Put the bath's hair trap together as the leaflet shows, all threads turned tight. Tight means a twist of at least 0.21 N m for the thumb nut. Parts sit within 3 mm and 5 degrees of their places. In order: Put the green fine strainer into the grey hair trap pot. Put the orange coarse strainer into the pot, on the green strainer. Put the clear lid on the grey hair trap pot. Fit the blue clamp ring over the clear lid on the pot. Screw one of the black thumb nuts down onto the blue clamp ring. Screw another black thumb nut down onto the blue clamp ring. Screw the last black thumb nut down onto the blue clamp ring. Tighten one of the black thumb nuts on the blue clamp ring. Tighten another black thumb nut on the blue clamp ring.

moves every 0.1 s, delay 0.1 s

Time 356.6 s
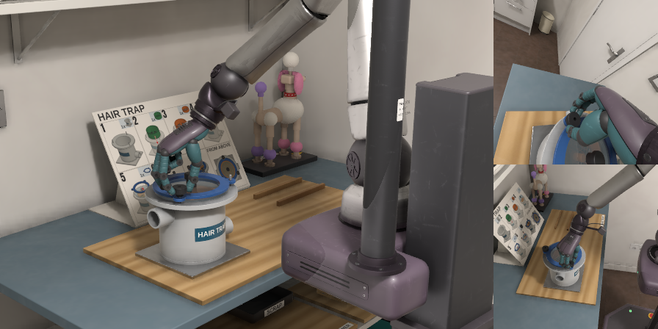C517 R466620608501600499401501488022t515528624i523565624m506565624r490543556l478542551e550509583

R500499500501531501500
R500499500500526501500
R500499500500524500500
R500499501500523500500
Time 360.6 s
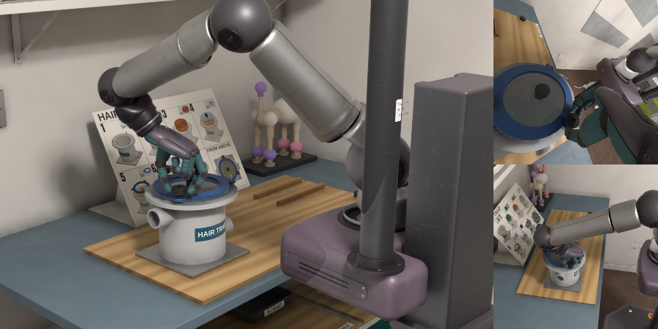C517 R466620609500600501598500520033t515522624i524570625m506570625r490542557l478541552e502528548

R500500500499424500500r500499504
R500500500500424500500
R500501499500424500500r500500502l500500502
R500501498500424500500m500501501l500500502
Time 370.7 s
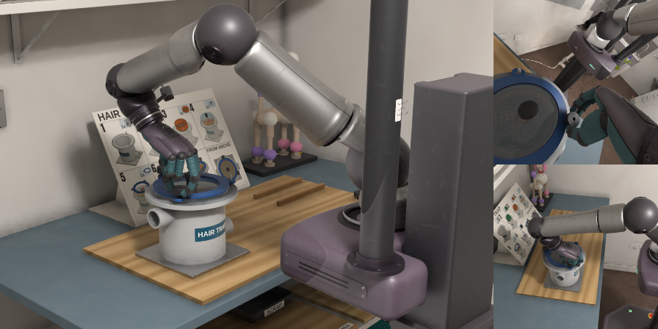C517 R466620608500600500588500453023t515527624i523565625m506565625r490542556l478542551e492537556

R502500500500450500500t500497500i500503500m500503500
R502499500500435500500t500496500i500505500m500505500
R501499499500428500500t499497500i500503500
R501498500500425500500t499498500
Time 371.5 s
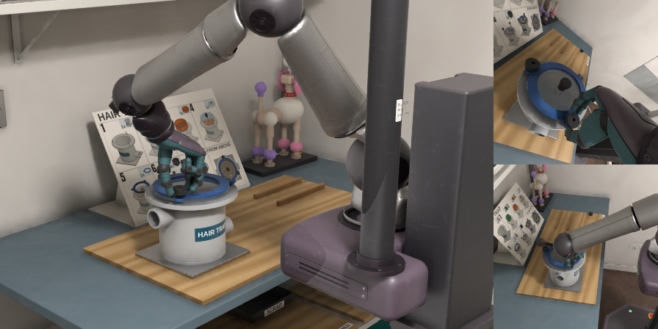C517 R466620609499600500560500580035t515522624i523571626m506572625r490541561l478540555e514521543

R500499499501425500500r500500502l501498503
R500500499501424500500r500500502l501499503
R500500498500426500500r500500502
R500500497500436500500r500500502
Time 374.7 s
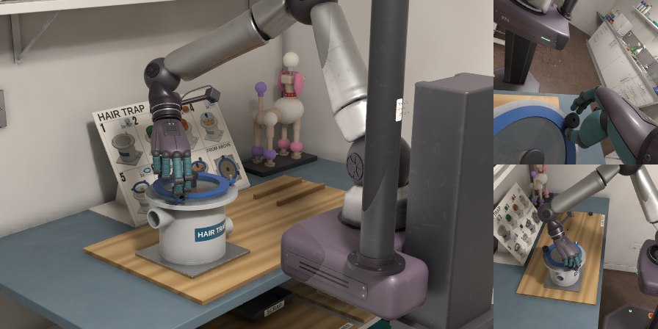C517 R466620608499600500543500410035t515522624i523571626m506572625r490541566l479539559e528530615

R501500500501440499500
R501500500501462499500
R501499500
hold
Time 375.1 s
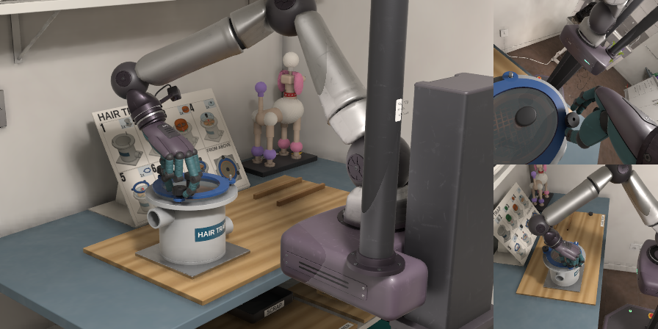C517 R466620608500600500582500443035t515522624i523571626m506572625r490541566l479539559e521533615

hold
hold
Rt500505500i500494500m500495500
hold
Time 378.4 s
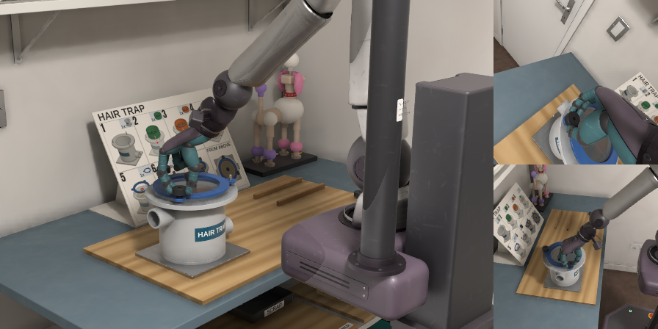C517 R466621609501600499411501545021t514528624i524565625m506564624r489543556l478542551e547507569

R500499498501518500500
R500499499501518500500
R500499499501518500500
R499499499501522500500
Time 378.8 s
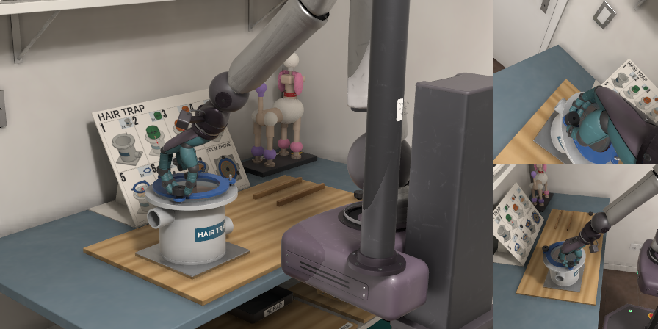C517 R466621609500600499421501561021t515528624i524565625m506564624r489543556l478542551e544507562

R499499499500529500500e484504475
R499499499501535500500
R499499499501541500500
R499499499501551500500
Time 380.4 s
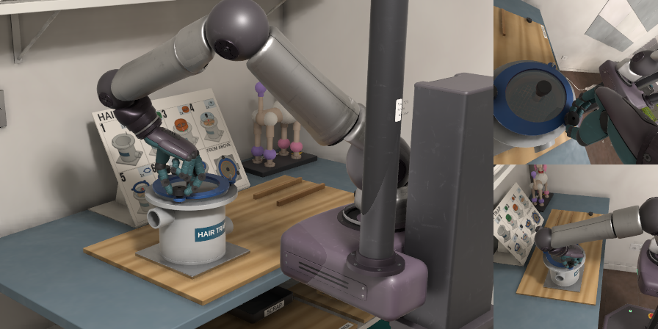C517 R465621608499600501599501485021t516528624i524565625m506563624r489543556l478542551e493536551

R502499501499533499500
hold
hold
hold
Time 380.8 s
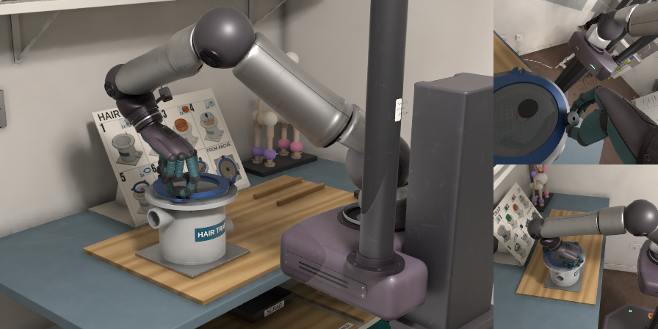C517 R465621608500600500586500449021t515528624i523565625m506563624r489543556l478542551e491538555

hold
R503492500500499500500t502507499i500496499m500499500
R503484501500496500500t500501500i500499500m500499500
R506472504500489500500t500498500i500502500m500502500
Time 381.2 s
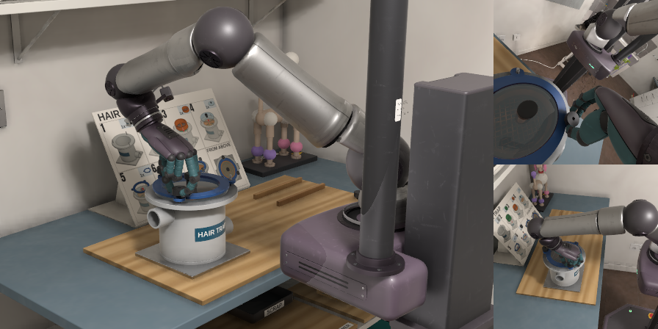C517 R465619608501600500586500450023t515527625i523565625m506563624r489543556l478542551e491538555

R511463509500481501500t500497500i500504500m500504500
R520466519500471500500t500492500i500509500m500509500r500499502l500499501
R531475530500463500500i500508500m500509501r500498504l500498504
R541486541500457500500t500495500m500507501r500499503l501498506
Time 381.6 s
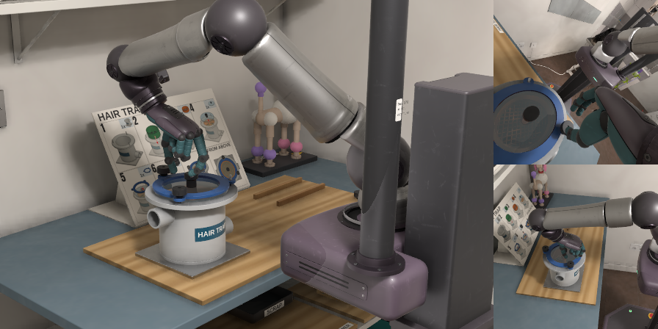C517 R470609613500600500597500474037t515521624i523573625m506571624r490542558l478541552e497531554

R547493547500455500500r500499506l501500504
R551497550500454499500l501500502
R552499552500453499500m500501500r500500504l500500502
R552499552501453499500r500500502
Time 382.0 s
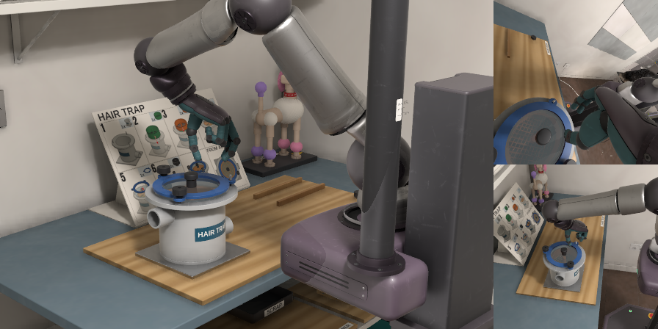C517 R485607628500600499597500523041t515519624i523575625m506575625r490541563l478540557e508522554

R553499552501453500500r500500502l500500502
R553500552501454500500
R553500552501454500500
R553500552501454500500r500500501
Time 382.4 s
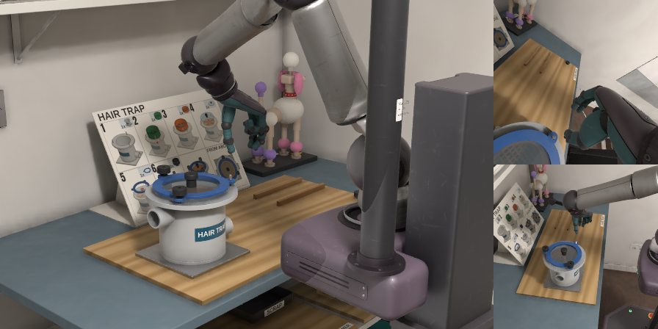C517 R501607645500600499574501567042t515518624i523575625m506575625r490541565l478540559e523513558

R552500552501454500500l501499501
R550501549501456500500
R547501546501458500500
R542500541501463500500
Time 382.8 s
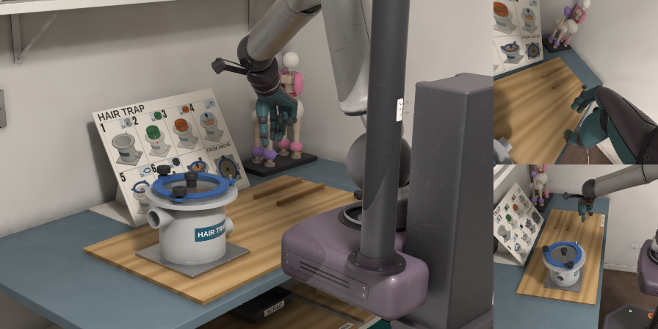C517 R517608661500600499533501594042t515518624i523575625m506575625r490541566l479539560e538508565

R537499536501468500500
R532498532501473501500
R529498529501476501500e513500521
R528498528502477500500e512501523
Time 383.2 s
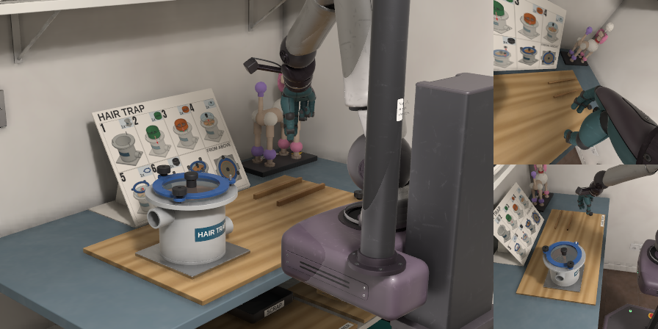C517 R527608671500600498501502600042t515518624i523575625m506575625r490541566l479539560e544507572

R527499527502478500500
R527500525501478500500
R526500525501479500500
R529505528501478500500
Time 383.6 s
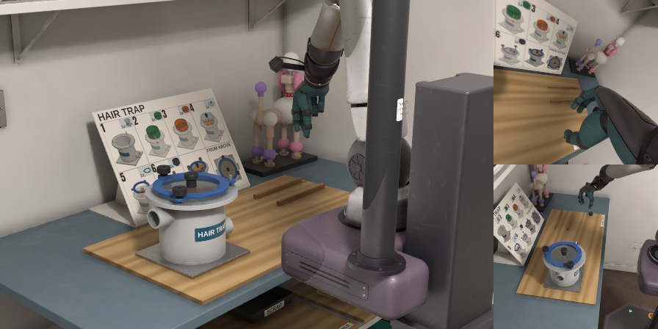C517 R535608680500600499478501597042t515518624i523575625m506575625r490541566l479539560e548508580

R534512534501478500500
R539524538501480501500
R541534540501485501500
R541543539501490501500
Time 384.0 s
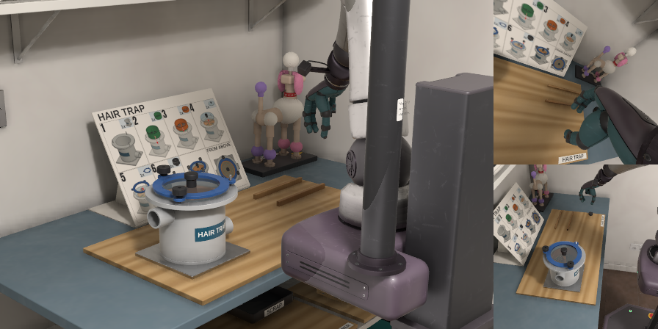C517 R546614691500600499457501590042t515518624i523575625m506575625r490541566l479539560e554512596

R540546538501493500500
R539548538501495500500
R539549538500495500500
R538549537500495500500
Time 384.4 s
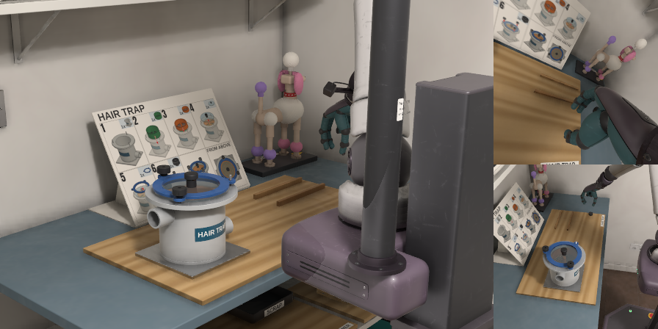C517 R558629704500600500451500587042t515518624i523575625m506575625r490541566l479539560e562522614

R538549537500495500500e526545548
R537548535501496500500e524547544
R534546532501496500500
R527540525
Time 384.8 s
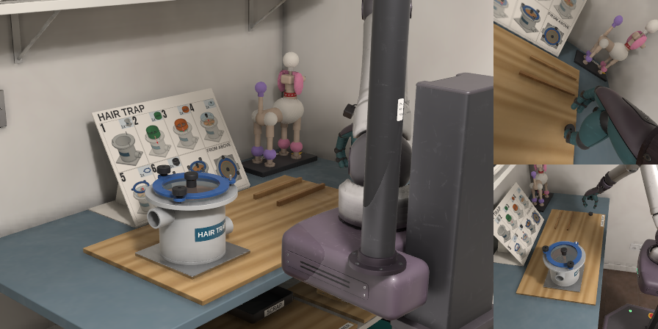C517 R570645716500600499446501584042t515518624i523575625m506575625r490541566l479539560e570537629

R518531517501498500500
R510521509
hold
hold
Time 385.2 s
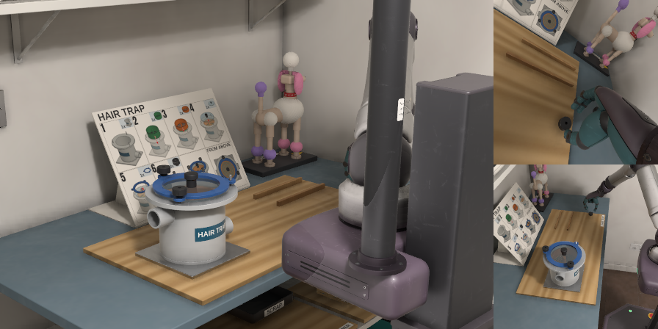C517 R575653721500600500445500583042t515518624i523575625m506575625r490541566l479539560e574545635

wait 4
R499499498
hold
hold
R499499498
hold
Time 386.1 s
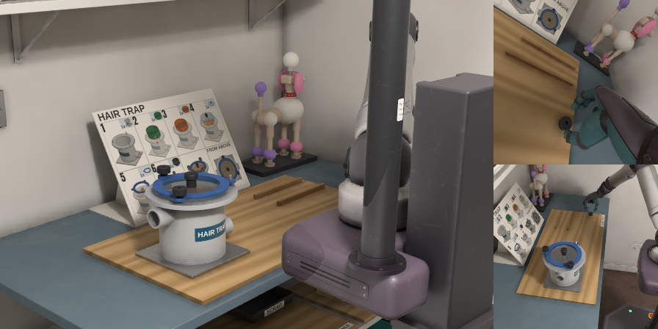C517 R575654721500600500445500583042t515518624i523575625m506575625r490541566l479539560e574545635

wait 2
R500503498
R501509498
R501516498
R502520499
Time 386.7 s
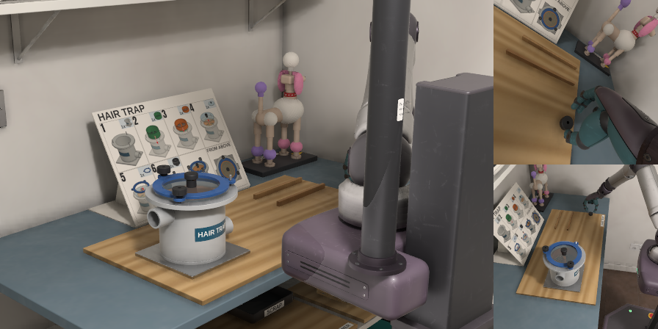C517 R575656720500600500445500583042t515518624i523575625m506575625r490541566l479539560e575546635

R501518499
R501513499
hold
R500502499
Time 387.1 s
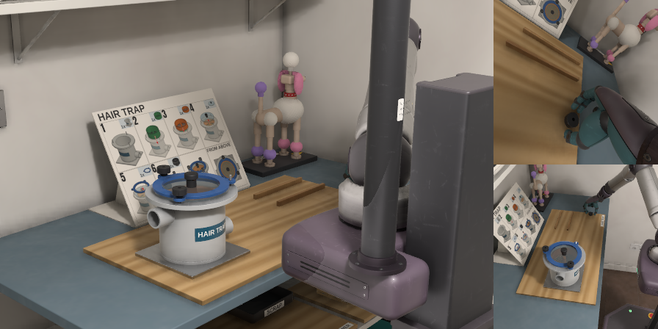C517 R575661720500600500445500583042t515518624i523575625m506575625r490541566l479539560e577549637

hold
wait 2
Rt500505500i501495500m500496500
hold
Rt500505500i500495500m500496500
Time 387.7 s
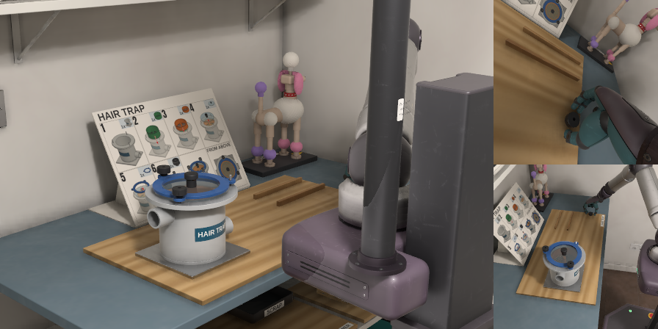C517 R575661720500600500445500583037t515521624i524572625m506573625r490541566l479539560e577550637

Rt500504500i500495500m500496500
Rt500504500i500495500m500496500
Rt500504500i500495500m500496500
Rt500505500i500495500m500496500
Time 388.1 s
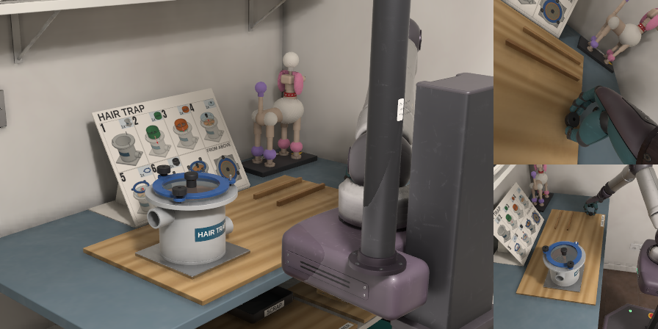C517 R575661720500600500445500583027t515526625i524566625m506568625r490541566l479539560e577550637

Rt500500499i500499500m500496500
Rt500499500m500496501
Rt500505499i499497499m500499500
Rt501511498i499495499m500499499r500500498l500500498
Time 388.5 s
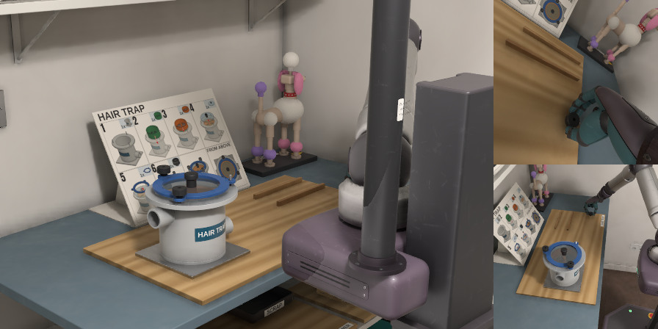C517 R575661720500600500445500583025t515525625i524565626m506565626r490541566l479539560e577550637

Rt501512498i499495499m500499498r500500497l501500497
R500498499t501510498m500497498
R499494498i499494498r500500497l501501497
R499486498500498500500m500496499r500500497
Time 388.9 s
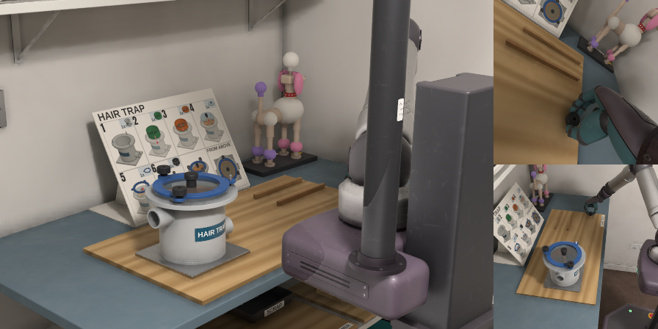C517 R575661720500600500445500583022t515528624i524565626m506566625r490540563l479539557e577549637

R496473495500494500500l500500498
R493459492500488500500r500500497l500500498
R488446487500481500500l500500498
R485437484500474500500t500510498r500501497l500501498
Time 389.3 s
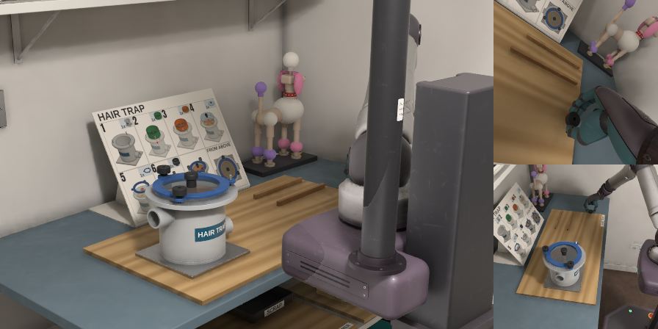C517 R574653719500600500439500579022t515528624i524564625m506566625r490540560l479540554e575544633

R483432481500470500500t501511497i499493498m500495498l500501498
R482430480500467500500t501512497r500501498e493476482
R481430479500466500500r500501498l500501499e492479484
R479432477499466500500
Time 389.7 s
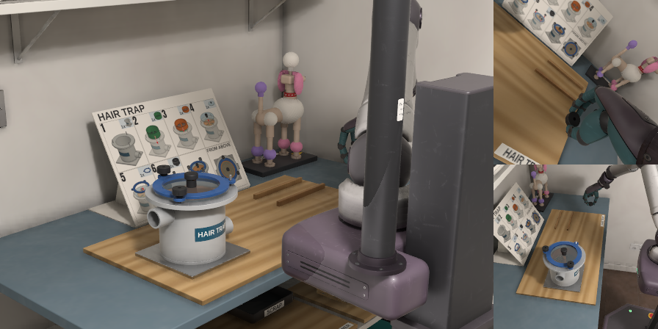C517 R568632714500600501417500555022t515528624i524564625m506566625r490541557l478541552e573535627

R475440473499466500500r500501499
R470451468499466500500
R462467460499466501500
R456481454499466501500
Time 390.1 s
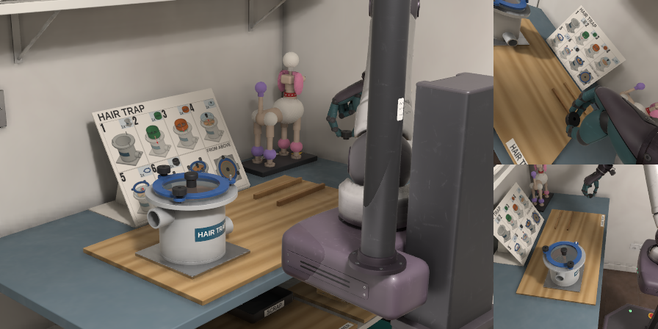C517 R560614706501600500402500521022t515528624i524564625m506566625r490542556l478541551e571530622

R450492449499466501500
R448496447500466500500
R447498446500466500500
R447499445500466500500
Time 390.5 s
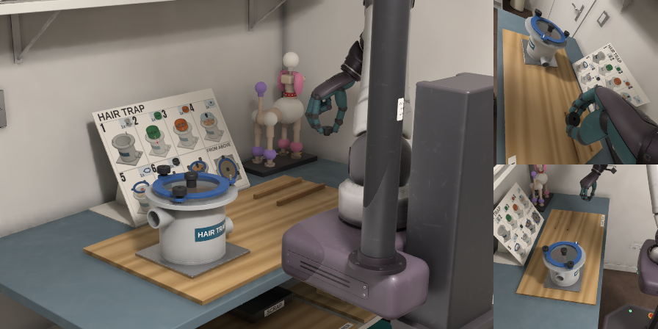C517 R545611690500600500401500484022t515528624i524564625m506566625r490542556l478541551e566524617

R448499445500466500500
R448499445499466500500
R447499445499466500500
R447499446499467500500
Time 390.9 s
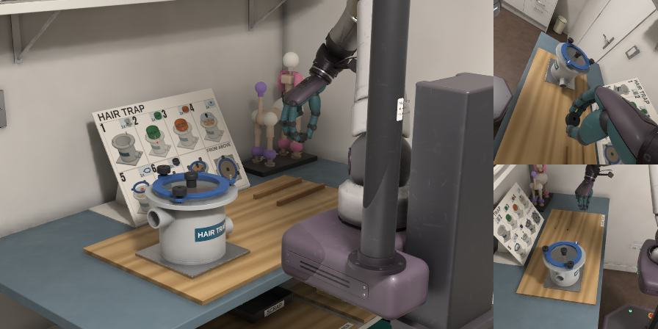C517 R528611673500600500414500449022t515528624i524564625m506566625r490542556l478541551e560520612

R447499446500467501500
R448499446500467501500
R448499446500466500500e476496491
R449500446499466500500e475498493
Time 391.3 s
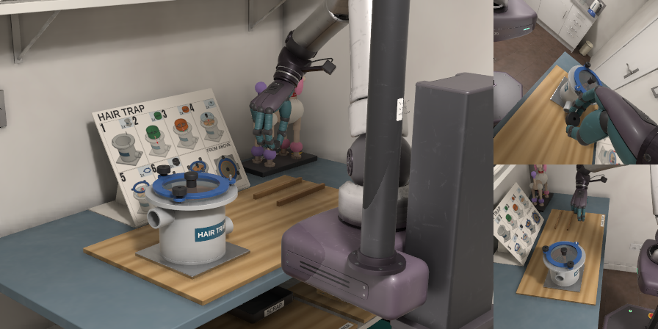C517 R511611656500600500438500421022t515528624i524564625m506566625r490542556l478541551e554518608

R451500449499468500500
R456502453500471500500
R465503464500478500500
R476504475500485500500
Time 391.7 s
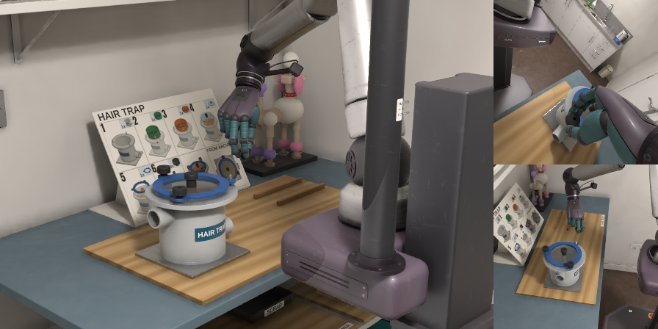C517 R495611641500600500469500405022t515528624i524564625m506566625r490542556l478541551e547518607

R488503486500492501500
R495501493500496501500
hold
hold
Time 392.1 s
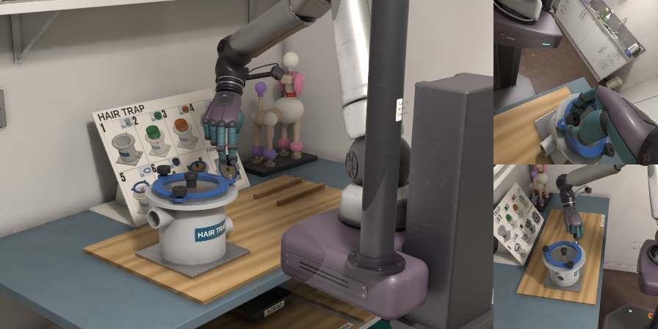C517 R491612636500600500479500402022t515528624i524564625m506566625r490542556l478541551e545519607

hold
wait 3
R502500501
hold
hold
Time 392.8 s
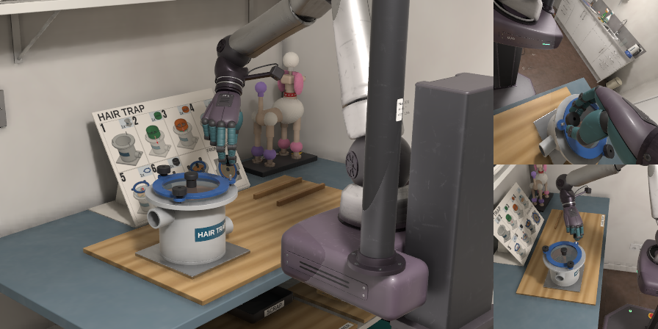C517 R491612636500600500479500402022t515528624i524564625m506566625r490542556l478541551e545519607

hold
hold
R501504500
R501509500
R501512500499500499500
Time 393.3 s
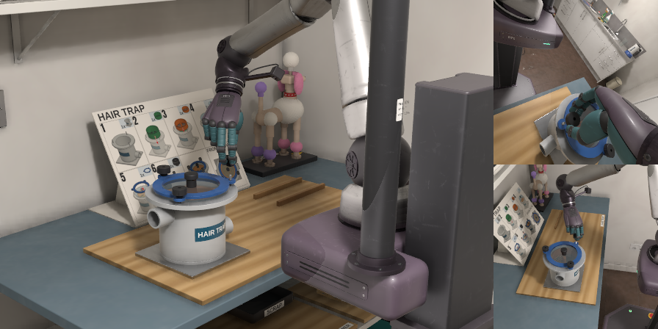C517 R491613636500600500479500402022t515528624i524564625m506566625r490542556l478541551e545519608

R501512500
R501509500
R501507500500499500500
R501505499500492501500
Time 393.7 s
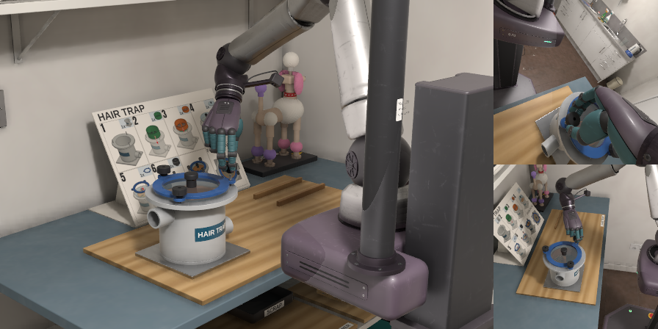C517 R491617636501600499479499402022t515528624i524564625m506566625r490542556l478541551e544520610

R501504499500485501500
R501502499500479500500
R501501500500476500500
R502501500500475500500
